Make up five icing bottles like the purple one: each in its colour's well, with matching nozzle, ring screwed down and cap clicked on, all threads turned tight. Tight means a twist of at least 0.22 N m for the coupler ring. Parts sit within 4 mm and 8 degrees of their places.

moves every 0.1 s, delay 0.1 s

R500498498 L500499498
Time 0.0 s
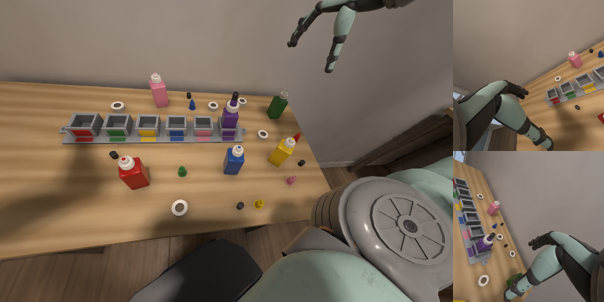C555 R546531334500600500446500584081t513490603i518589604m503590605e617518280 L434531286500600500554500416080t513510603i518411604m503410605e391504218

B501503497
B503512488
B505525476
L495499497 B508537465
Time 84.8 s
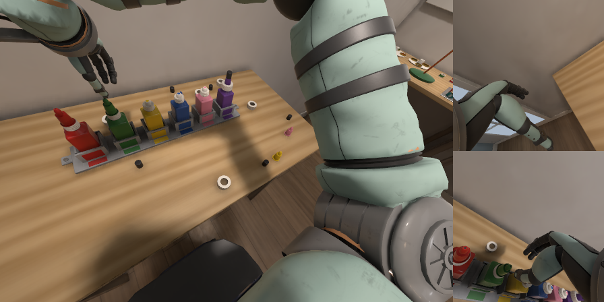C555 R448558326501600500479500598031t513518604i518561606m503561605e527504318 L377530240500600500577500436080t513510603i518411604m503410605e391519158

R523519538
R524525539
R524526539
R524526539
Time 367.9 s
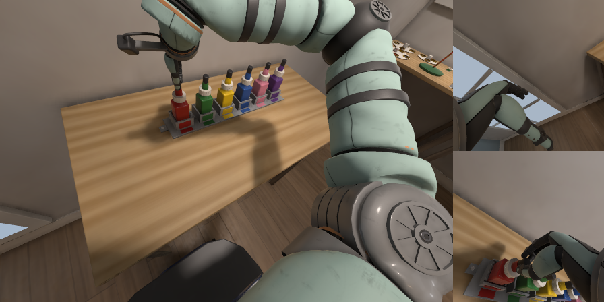C555 R478564341500600500478500597015t513525605i518552605m503553605e558520329 L377530240500600500577500436080t513510603i518411604m503410605e391519158

hold
Ri500502500m500502500
R502494500t500498500i500503500m500503500
R502489500
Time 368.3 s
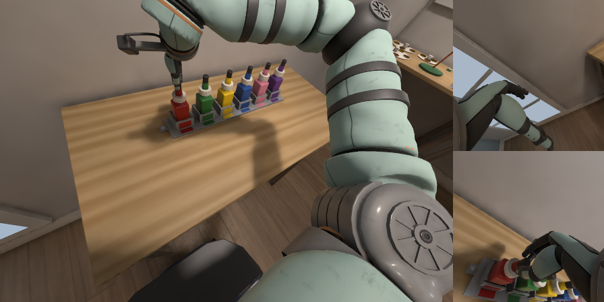C555 R478563341500600500478500597019t513523605i518555605m503555605e558520329 L377530240500600500577500436080t513510603i518411604m503410605e391519158

R501487500
R500487501
R500490504
R500494508
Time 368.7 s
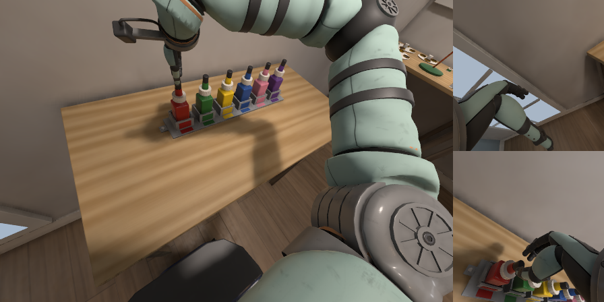C555 R478558342500600500478500597023t513522605i518557605m503557605e558518328 L377530240500600500577500436080t513510603i518411604m503410605e391519158

R500498509
R500501508
R501501505
hold
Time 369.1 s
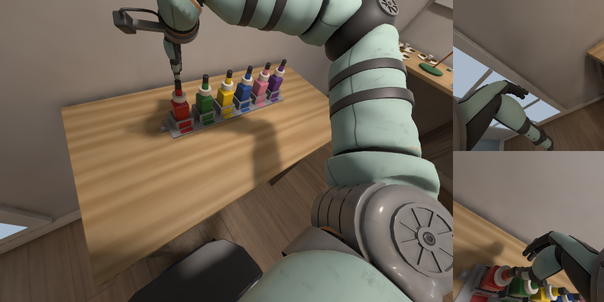C555 R477558346500600500478500597023t513522605i518557605m503557605e558518328 L377530240500600500577500436080t513510603i518411604m503410605e391519158

hold
hold
hold
R500500499
R500503499
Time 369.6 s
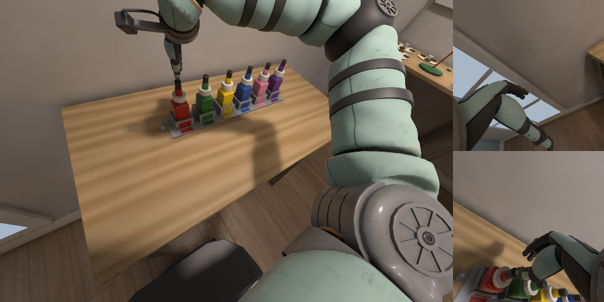C555 R477559346500600500478500597023t513522605i518557605m503557605e558518328 L377530240500600500577500436080t513510603i518411604m503410605e391519158

R501504501
R502504503
R503507503
R503509504
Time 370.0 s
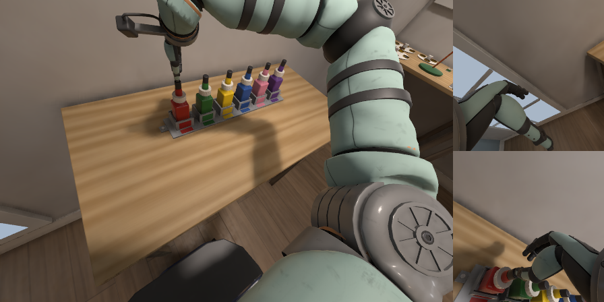C555 R477560347500600500477500597025t514520605i518557605m503557605e558519329 L377531240500600500577500436080t513510603i518411604m503410605e391519158

R502511505
R502512505
Rt498503499
R502512503
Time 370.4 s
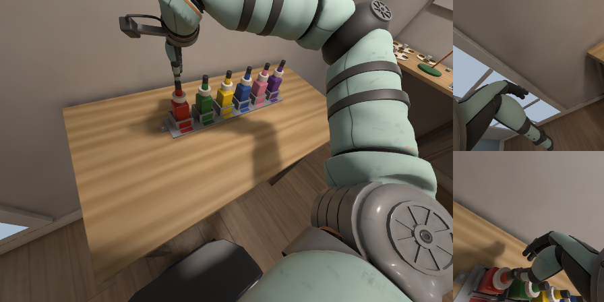C555 R477560348499600499477501597026t514519605i518557605m503557605e558520330 L376531241500600500577500436080t513510603i518411604m503410605e390519159

Rt497504499
Rt497505500
R502509503
R503500502t497506500
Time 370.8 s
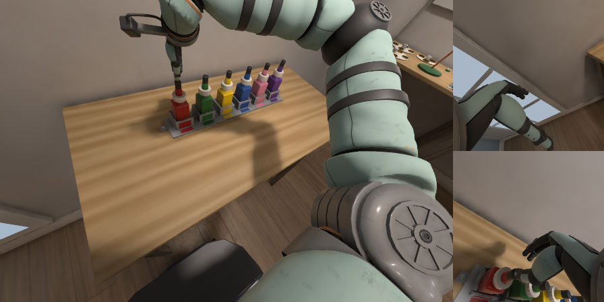C555 R477561348499600498477501597026t514518604i518557605m503557605e558520330 L376531241500600500577500436080t513510603i518411604m503410605e390519160

R505488501t497501500i500505500m500505500
R510471496t497494500i500511500m500510500e507488495
R518458487t500484500i500515500m500515500e511483492
R527462478t502480500i499517500m500517500
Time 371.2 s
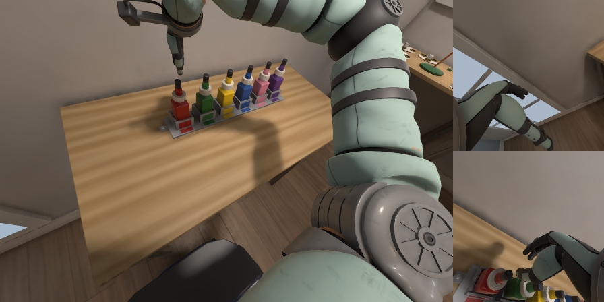C555 R480552346500600499478501597034t511517604i518564605m503564605e562515325 L377530240500600500577500436080t513510603i518411604m503410605e391519157

R534472474t502479500i499518500m500518500
R539483473t501481499i500514500m500517500
R541491474i500509499
R540495473i500505499
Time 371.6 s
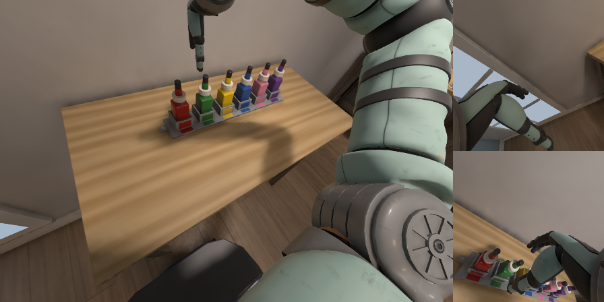C555 R495542336499600501478499597081t512493604i518586605m503586606e576511321 L377530240500600500577500436080t513510603i518411604m503410605e391519158

R537496473
R529497479
R520498486m500501500
R510499493
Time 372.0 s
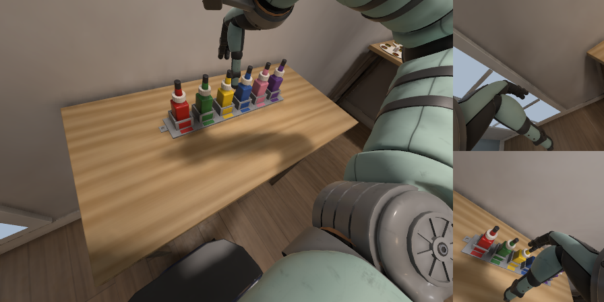C555 R508541326499600501478499597081t512490603i518588605m503589605e586512316 L377530240500600500577500436080t513510603i518411604m503410605e390519158

R503499498
R501499499
hold
hold
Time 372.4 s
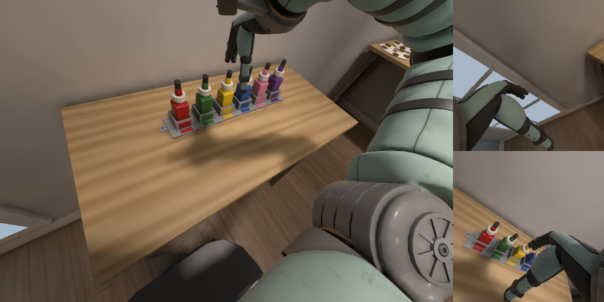C555 R510541325500600500478500597081t512490603i518588605m503590606e589512314 L377530241500600500577500436080t513510603i518411604m503410605e391519158

hold
hold
hold
hold
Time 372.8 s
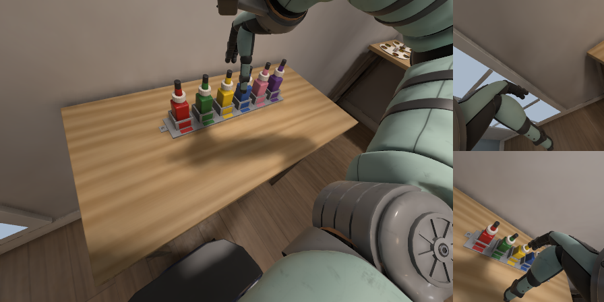C555 R510541325500600500478500597081t512490603i518588605m503590606e588512314 L377530240500600500577500436080t513510603i518411604m503410605e390519158

R501499499
hold
hold
hold
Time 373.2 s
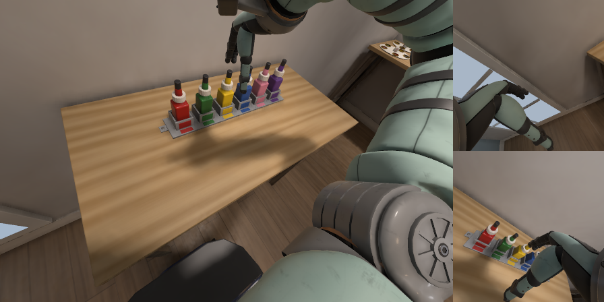C555 R510541325500600500478500597081t512490603i518588605m503590606e588512314 L377530241500600500577500436080t513510603i518411604m503410605e391519158

hold
hold
hold
hold
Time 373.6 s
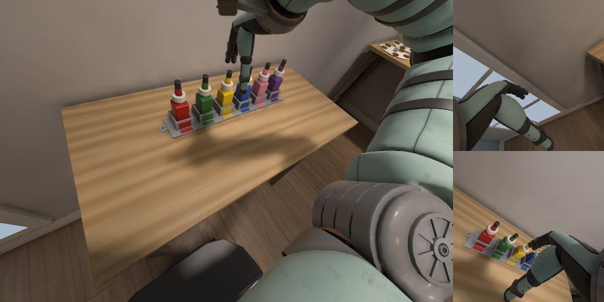C555 R510541325500600500478500597081t512490603i518588605m503590606e588512314 L377530241500600500577500436080t513510603i518411604m503410605e391519158

done
